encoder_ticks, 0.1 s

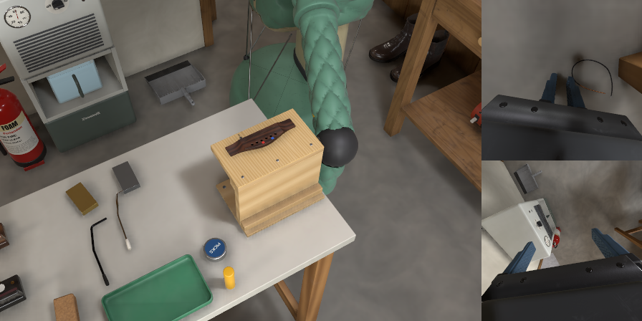R joints 118 21 -82 79 -67 111 -116, 767 2 1139, 0 0 -100, 0 100 0, 110. L joints 44 69 -124 87 44 -17 -54, 300 654 41, 0 0 -100, 92 -38 0, 20. Torso joints 362. Camera 726 1457 1867, -18 -55 -81, -93 36 -3
3389,2286,1111,2943,1289,3312,728,110,2550,2836,642,3034,2554,1860,1432,20,362

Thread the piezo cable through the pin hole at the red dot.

3389,2286,1111,2943,1289,3312,728,110,2553,2835,640,3031,2558,1861,1429,20,362
